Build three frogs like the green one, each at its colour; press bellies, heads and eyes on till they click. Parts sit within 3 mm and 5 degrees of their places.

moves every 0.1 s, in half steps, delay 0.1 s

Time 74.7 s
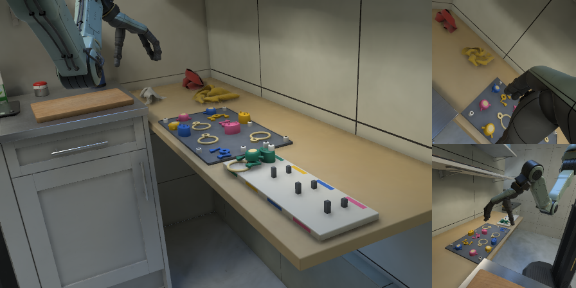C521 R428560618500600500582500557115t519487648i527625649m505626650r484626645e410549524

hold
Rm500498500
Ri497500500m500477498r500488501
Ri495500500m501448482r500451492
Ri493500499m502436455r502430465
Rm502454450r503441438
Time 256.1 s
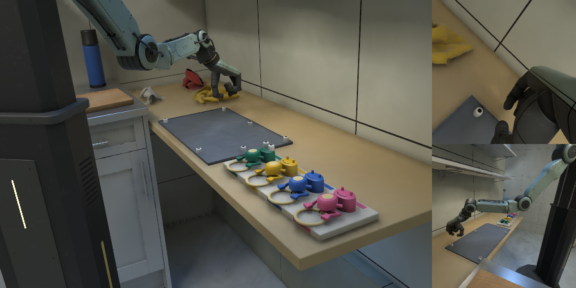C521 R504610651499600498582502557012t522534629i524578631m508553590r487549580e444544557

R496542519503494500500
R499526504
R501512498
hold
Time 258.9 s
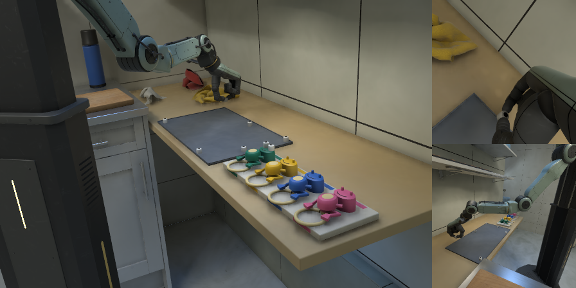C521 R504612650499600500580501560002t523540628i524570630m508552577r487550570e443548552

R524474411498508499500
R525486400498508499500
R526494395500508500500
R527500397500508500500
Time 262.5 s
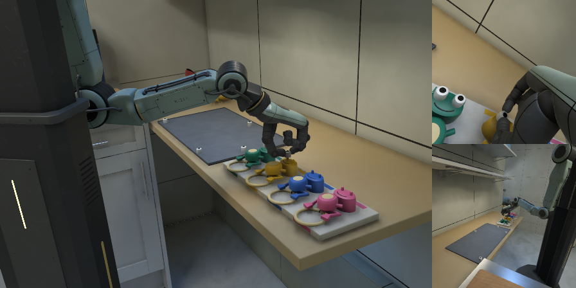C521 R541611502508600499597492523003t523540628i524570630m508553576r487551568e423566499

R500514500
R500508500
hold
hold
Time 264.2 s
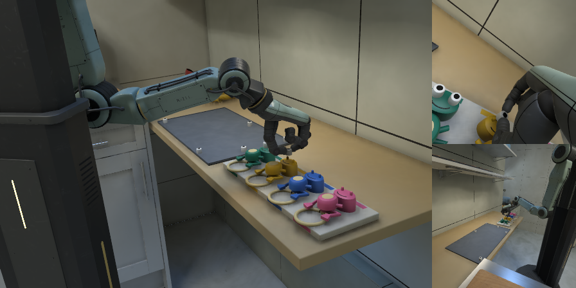C521 R542609501508600499596493528003t523540628i525570630m508554576r486552567e426566498

R507504483499484502500
R503508492499494502500
hold
hold
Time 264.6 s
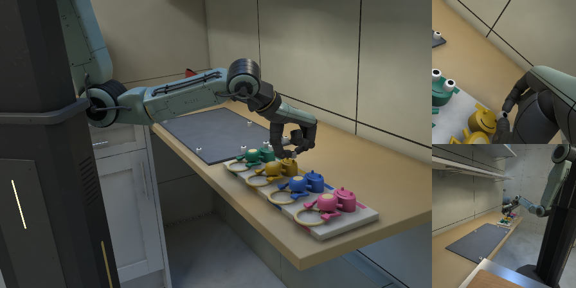C521 R544609496507600499590494542003t523540628i525570630m508554576r486552567e431565496

hold
R501504498
R501508498500498500500
R500508500
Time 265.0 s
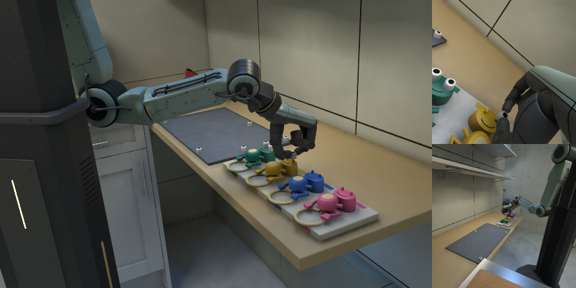C521 R544610496507600499590494543003t523540628i525570630m508554576r486552567e431565496

R500508500
R500510500
R500512500
R500510500
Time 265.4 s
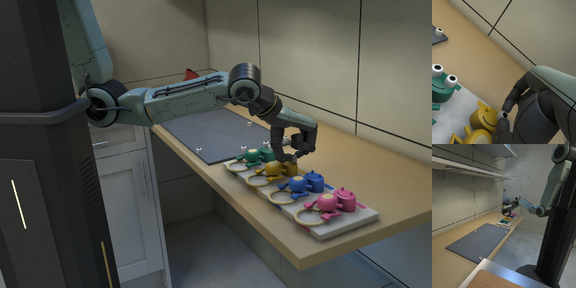C521 R544612496507600499590494543003t523540628i525570630m508554576r486552567e431565496

hold
hold
R500512500t503515494i502486493m500500501r501499502
R500518500t504523488i504479487m500500502
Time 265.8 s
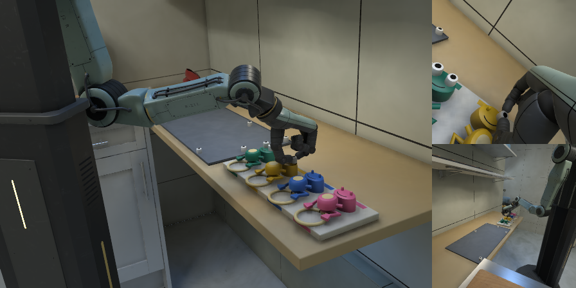C521 R544613496507600499590494543003t522540628i525570630m508554576r486552567e431565496

R498524499t504525487i505477486m500500501r500500501
R500530500
R499536502t503525486m500500499r500501499
R500540500
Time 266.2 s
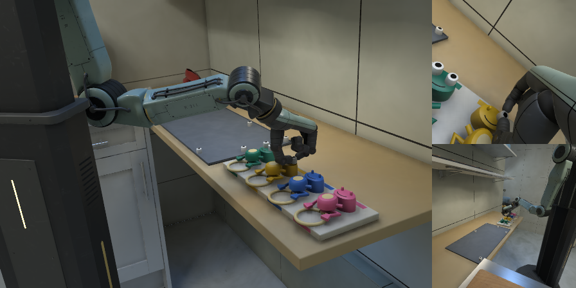C521 R544613496508600499590493543003t523540628i524569629m508554577r486551568e431565496

R500542500
R497538500
R497524500
R498512499
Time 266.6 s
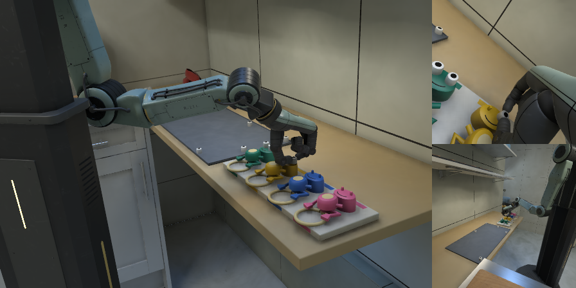C521 R544614496509600499590493543004t522539626i525569628m508554576r487552568e431565496

R498504499
R498500499500500500500
hold
hold
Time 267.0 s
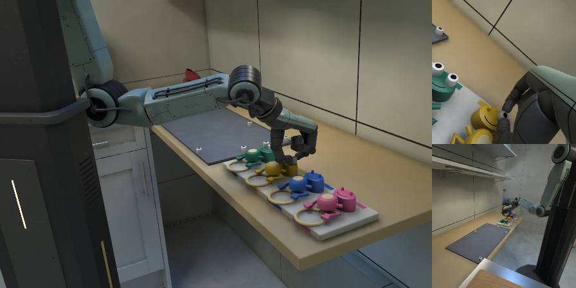C521 R544613496507600499590494543003t522540628i524569630m508554576r487552568e431566496

R500498500
R500496500
R500496500
R500494500
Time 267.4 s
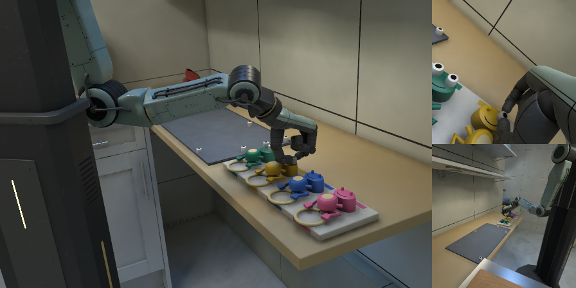C521 R544613496507600499590494543003t522540628i524569630m508554576r487552568e431566496

hold
hold
hold
R501500498t503521488i504481487
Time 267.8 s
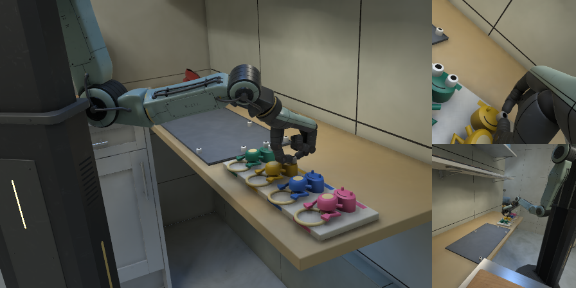C521 R544613496507600499590494543003t522540629i524569631m508554576r487552568e431566496

R500504500t501508496i501492496
Rt500499500i499500500
Ri500501500
Ri500501500
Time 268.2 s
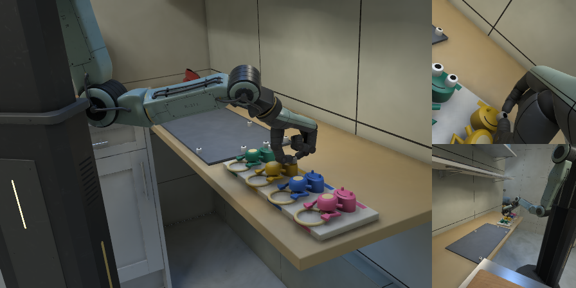C521 R544613496508600499590494543003t521539628i524569631m508554576r487552568e431565496

Rt501499500i500501500
Rt501497500i500502500
Rt501494501i499507500m500499503r500499503
Rt501495500i499508499m500498508r500497507
Rt500499500i499505500m500498509r500497508
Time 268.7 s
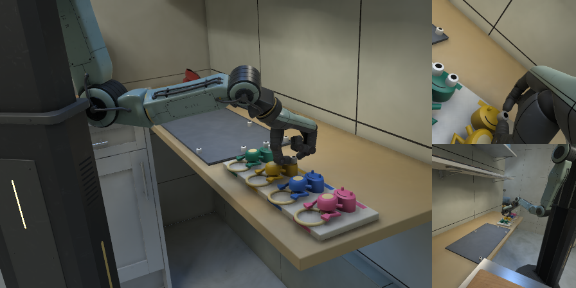C521 R544613496507600499590494543009t522535629i524573631m508554577r487552568e431566496

R500494500t500502500i500501500m500500508r500498507
R499486502m500501506r500499505
R497478515500498500500t500501500r500500504
R494468535500496500500
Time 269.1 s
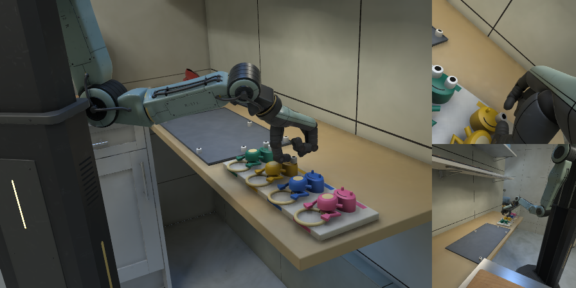C521 R544611497508600499590494543012t522535629i523578631m508553588r487548578e431565496

R490470559499492502500
R486484581500490503500
R483496596500488503500
R482500600500488503500
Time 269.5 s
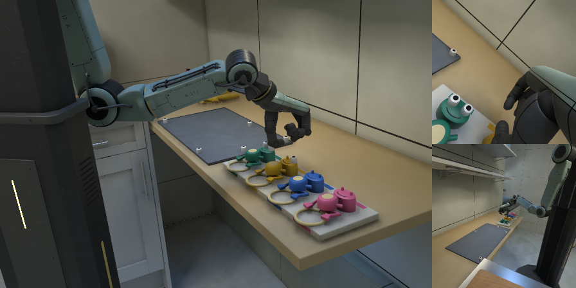C521 R542606509507600499588495548012t522535629i523578631m508553589r487549580e430566498

R482500600500486503500
R482498600500486503500
R483498603502488501500
R483500603502488501500
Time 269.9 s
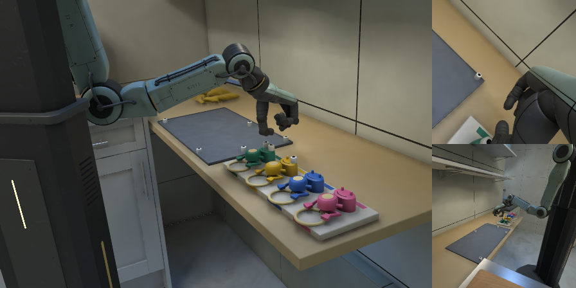C521 R537606534504600499582497557012t522535629i523578631m508553589r487549580e429566501

R481500602502486504500
R481500602502486504500
R482500600500486503500
R482498600502486501500
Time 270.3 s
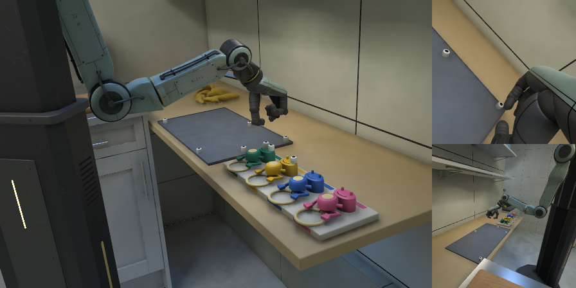C521 R533606557502600499576499566012t522535629i523578631m508553589r487549580e432565505

R481500602502488501500
R481500602500488503500
R481500602500486503500
R484500602502486501500
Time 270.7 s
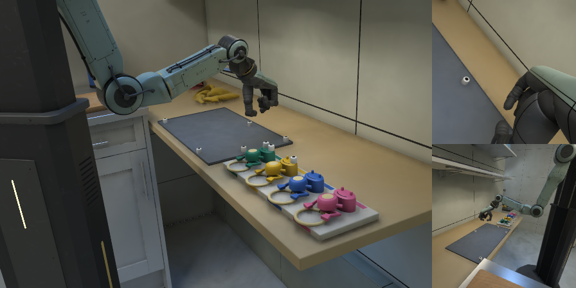C521 R529606580501600498569501573012t522535629i523578631m508553589r487549580e437564512

R483510599502488501500
R484524592500488503500
R486540574500490503500
R491552550502494501500
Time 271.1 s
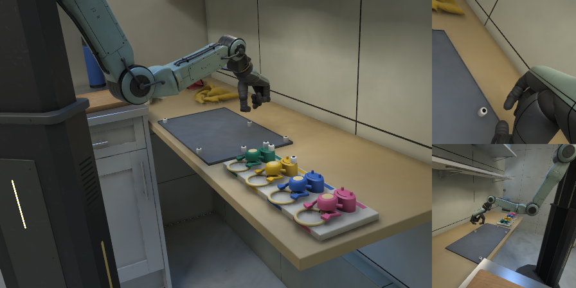C521 R525610602499600498561502579012t522535629i523578631m508553589r487549580e443560521

R496550527
R499534509
R501516498
hold
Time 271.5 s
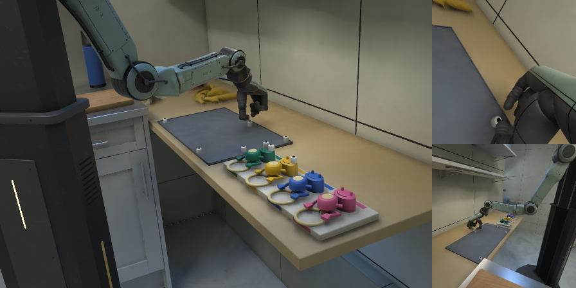C521 R524619607499600498560502580012t522535629i523578631m508553589r487549580e445559525

hold
hold
R498512499
R498522499500498500500
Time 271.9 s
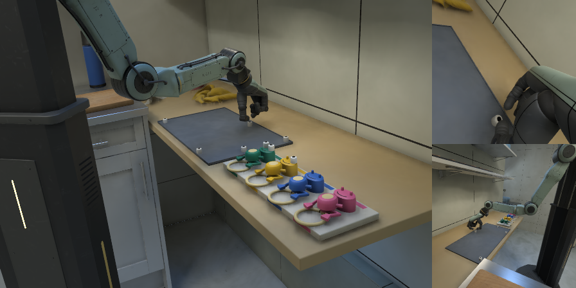C521 R524619607499600498560502580012t522535629i523578631m508553589r487549580e445559525

R498524499
R500520500t500501500i500498500
R500512500t500504500i500495500
R500506500
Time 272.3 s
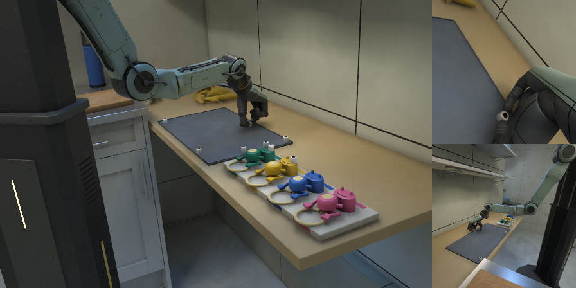C521 R524624607499600498559502581011t522535629i524578631m508553589r487549580e445559525

Rt500504500i501495500
Ri501495500
Ri501495500
Rt500500498i500498498r500500499
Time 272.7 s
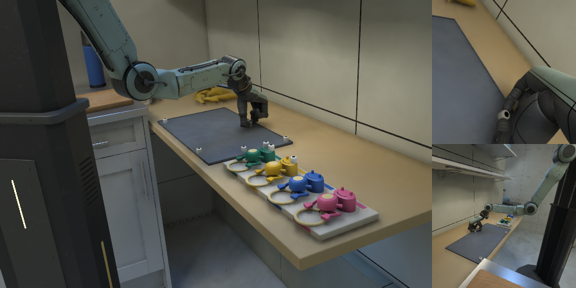C521 R524625607499600498559502581004t522539629i524571631m508553589r487549580e445559525

Rt501504497i501496497m500500496r500500496
Rt501507496i501494496
R500498500m500500496r500500496
R500492500t501508497i501492497m500500496r500500497
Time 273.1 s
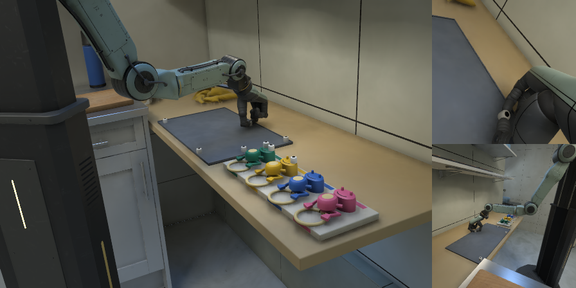C521 R524625607499600498559502581003t522539627i525570630m508553586r487549576e445559525

R501482496500502500500m500500496r500500497
R504460478500504500500m500500496r500500497
R509440457500506500500m500500496r500501497
R514432432501510498500
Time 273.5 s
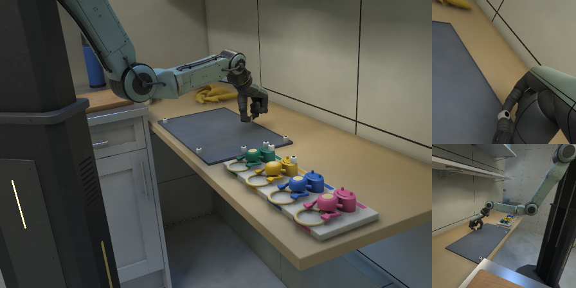C521 R525618603499600499561501579003t522540628i524570630m508553581r487549572e444560524

R519436408501514498500m500500497r500501497
R520456396502516501500
R524478394500516500500m500501497r500501497
R525492393498516499500
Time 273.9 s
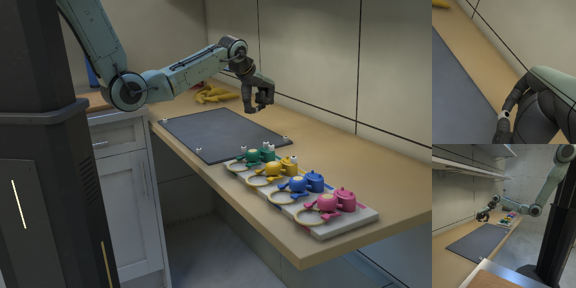C521 R528607586500600501568499573003t522540628i524570630m508553577r487550569e439563515

R524498391500518500500
R522502393500518500500
R522502393498516499500
R522502393498516499500
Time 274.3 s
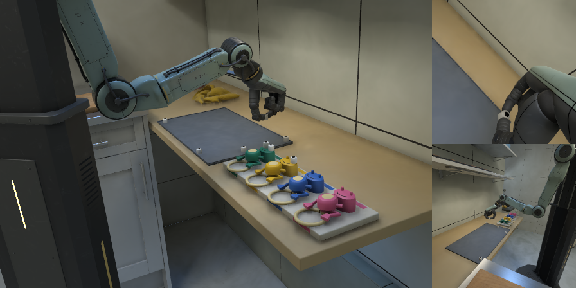C521 R534606563501600501577498564003t522540628i524570630m508554575r487551568e434565507

R524500394498518499500
R524500394498518499500
R524500394498516499500
R522502393498516499500
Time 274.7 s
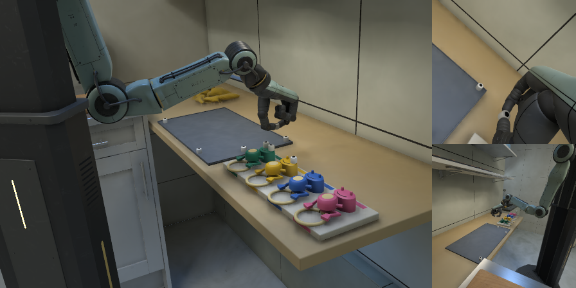C521 R539606539502600501585498553003t522540628i524570630m508554575r487551568e432565503

R522502393498516499500
R523500396498518499500
R524498397500518497500
R524500394500516497500
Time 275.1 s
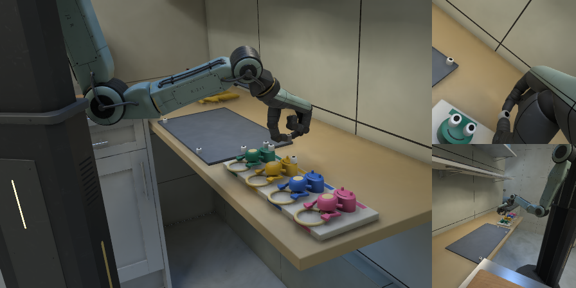C521 R545606512503600502591497541003t522540628i524570630m508554575r487551568e432565499

R524500394498516499500
R523500396498516499500
R523502403498516499500
R516510423498514499500
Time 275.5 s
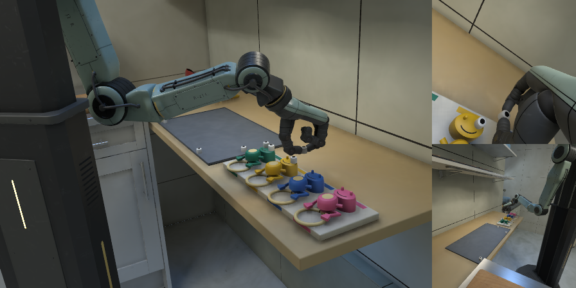C521 R549606491504600502595495531003t522540628i524570630m508554575r487551568e437564495

R511518447498510499500
R505522472
R501522491
hold
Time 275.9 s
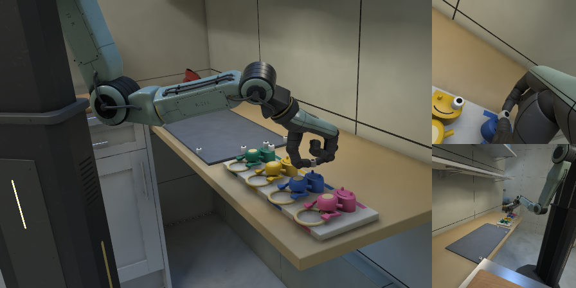C521 R552610478505600501597495524003t522540628i524570630m508554575r487551568e440563492

hold
R499500502
hold
hold
R499504502498500499500
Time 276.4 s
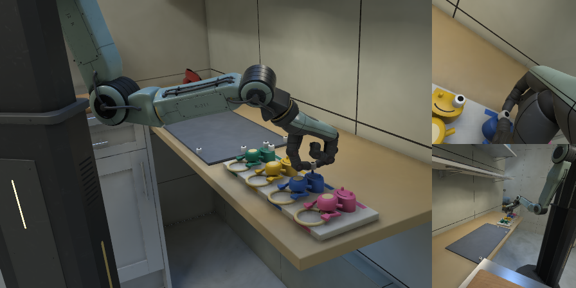C521 R552611479505600501597495524003t522540628i524570630m508554575r487551568e439564492

R499506502t502507498i502492496r500501500
R499508502
R500508500
R500510500
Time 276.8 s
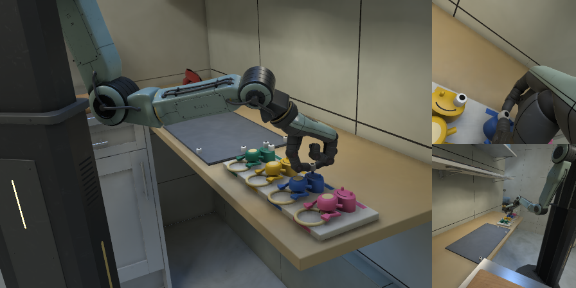C521 R552612479506600500597494524003t523539628i525569630m508554575r487551568e439564492

R500512500
R499508502
R497504500
hold
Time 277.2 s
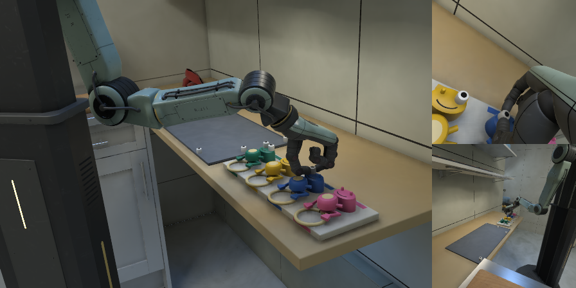C521 R552614479506600500597494524003t523539628i525569630m508554575r487552568e439564492

hold
R499510502t502514495i502486492m500500502r500500501
R499518502t504522489i504479486
R499522502t504525488i504477485m500500501
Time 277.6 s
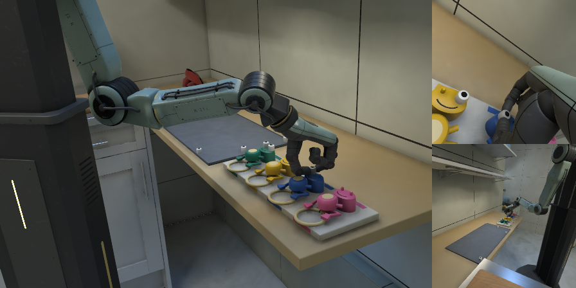C521 R552614479506600500597494524003t523540628i525569630m508554576r487552568e439564492

R497528500i505477485r500500499
R497536500t503525487m500500499
R497542500
R497542500
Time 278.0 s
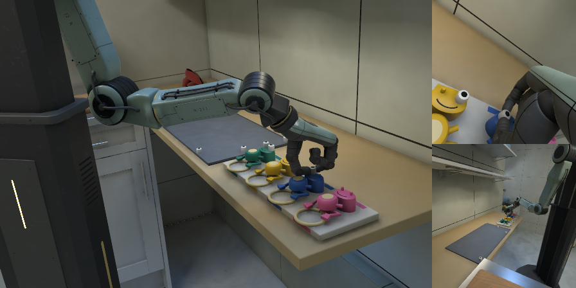C521 R552614479506600500597494523003t523540627i524569629m508554576r487552567e439563492

R497540500
R499526502
R499512502
R497504500
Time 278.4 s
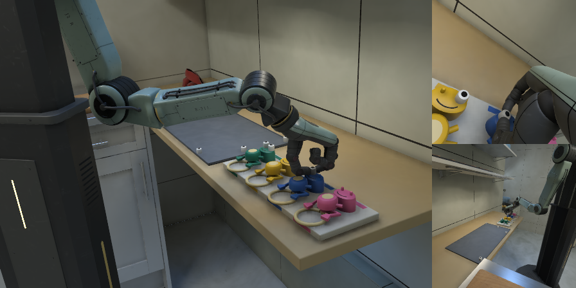C521 R552615479505600499597496523003t523540627i524569630m508554576r487552567e440563492

R497500500502500497500
hold
R499500502
hold
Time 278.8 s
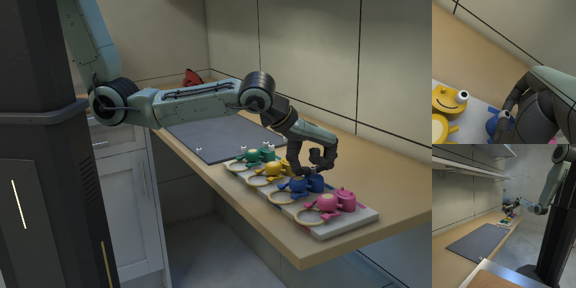C521 R552614479506600500597494523002t523541628i524570630m508554576r487552567e439564492

hold
R500498500
R500496500
hold
R500494500
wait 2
R500498500t502513494i503487493
R500500500t500501500i500499500
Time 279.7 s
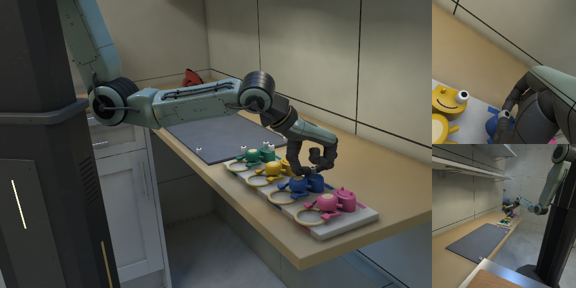C521 R552614479506600500597494523002t522541628i524570631m508554576r487552567e438564492

Rt500499500i499500500
Ri499501500
R500504500t500499499i500501499
hold
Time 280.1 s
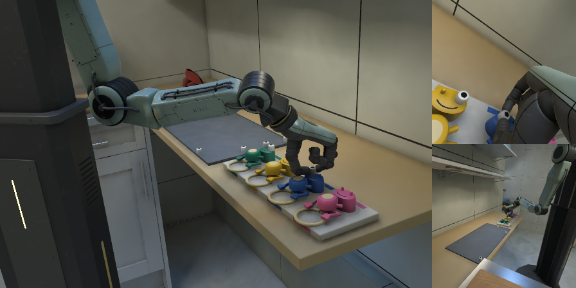C521 R552614479506600500597494523005t522539629i524571631m508554576r487552567e438564492

Rt500496500i499505500m500500501r500500501
Rt500494501i499508500m500499506r500498505
Rt500494501i499506500m500498509r500497508
Rt500495501i500502500m500498509r500497508
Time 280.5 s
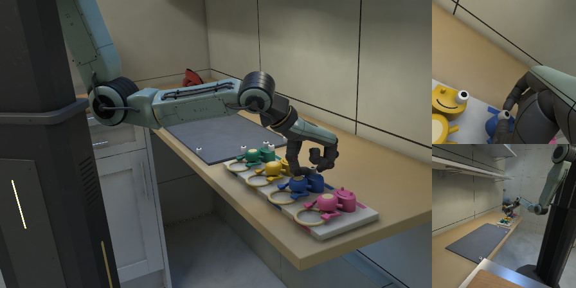C521 R552614479506600500597494523010t522536628i523576631m508554578r487551569e439564492

R498496499m499500507r500499506
R498490499r500500504
R498478506t500499500m500501503r500500503
R499464519500498500500t500504499i500497499m500500501r500500501
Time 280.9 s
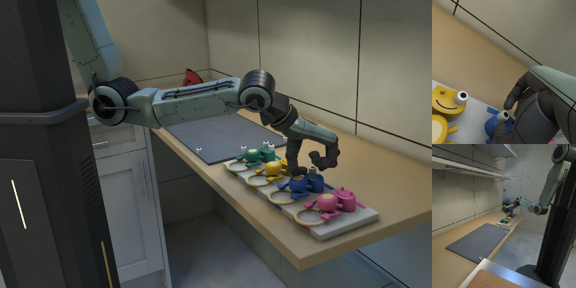C521 R552614479506600500597494523015t522531629i523578631m508552588r487548577e439564492

R498464540499496502500t500501500i500500499m500500501r500500501
R499478566500494503500t500502499i500499499
R499492588500492503500t500501500i500502500
R496500598500490503500
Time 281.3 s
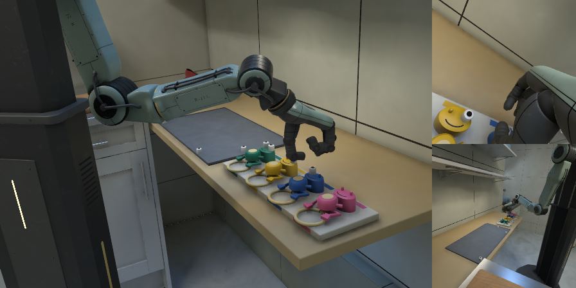C521 R552607487505600500597495526013t522533628i523577630m508552589r487548580e438564494

R497500601500490503500
R497500604500490503500
R497500604500490503500
R496500603500490503500
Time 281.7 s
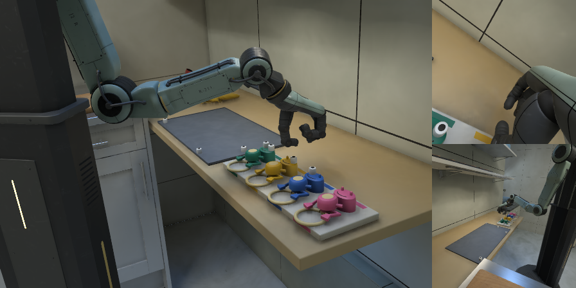C521 R551607507503600500595497532012t522534628i523579630m508552590r487548580e438564499

R496500603502490501500
R498500602502492501500
R498500602500492503500
R496500603500490503500
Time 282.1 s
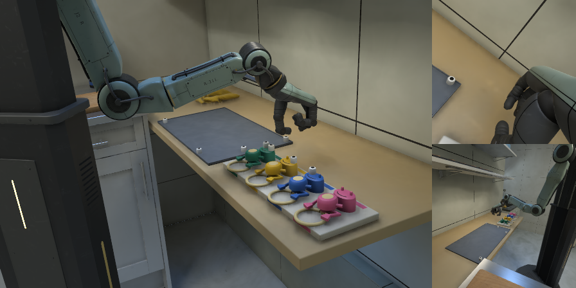C521 R550607533501600500592499539012t522534628i523579630m508552590r487548580e440564504

R495508600500490503500
R497522594500490503500
R498538575502492501500
R498552550
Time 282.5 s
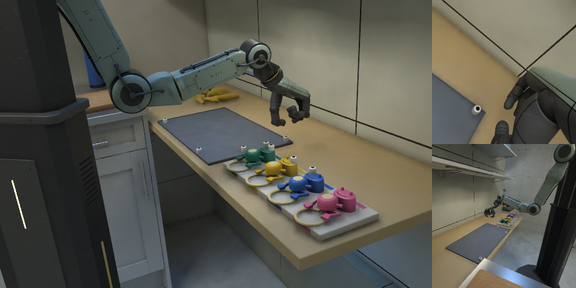C521 R549609555498600499589502546012t522534628i523579630m508552590r487548580e445562510

R499550526501498498500
R500532510
R500514500
hold
